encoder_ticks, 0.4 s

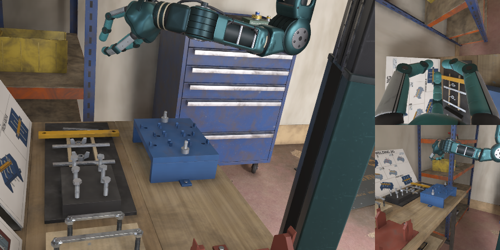R joints -37 -7 108 -83 -52 -104, 502 100 230, 76 -19 -62, -61 15 -78, 23, tips 0 -20 153, 17 10 152, -17 10 152. Torso joints 811. Base. Camera 213 987 442, 7 -91 -40, -98 -14 13
1624,1967,3281,1107,1459,869,23,0,-20,153,17,10,152,-17,10,152,811,0,0,2048

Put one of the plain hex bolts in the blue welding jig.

1543,2031,3407,1436,1233,548,23,0,-20,153,17,10,152,-17,10,152,811,0,0,2048
